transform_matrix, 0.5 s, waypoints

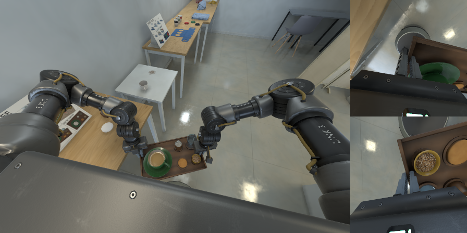R 364 -84 917, -4 -2 -100, -42 91 0, 8. L 285 245 918, -21 -9 -97, 41 -91 0, 8. Base. Head 11 54. Camera 124 17 1565, 57 11 -81, 20 -98 0
right matrix: -0.909 -0.416 -0.042 0.364 -0.415 0.909 -0.020 -0.084 0.046 -0.001 -0.999 0.917; gripper: 0.008
left matrix: 0.887 0.413 -0.207 0.285 0.402 -0.911 -0.095 0.245 -0.227 0.001 -0.974 0.918; gripper: 0.008
base: 0.000 0.000 0.000
head: 0.200 0.949

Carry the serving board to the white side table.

right matrix: -0.909 -0.414 -0.042 0.362 -0.413 0.910 -0.020 -0.085 0.047 -0.001 -0.999 0.919; gripper: 0.000
left matrix: 0.885 0.418 -0.203 0.283 0.407 -0.908 -0.093 0.243 -0.223 -0.001 -0.975 0.921; gripper: 0.000
base: 0.135 -0.016 -0.247
head: 0.181 0.948
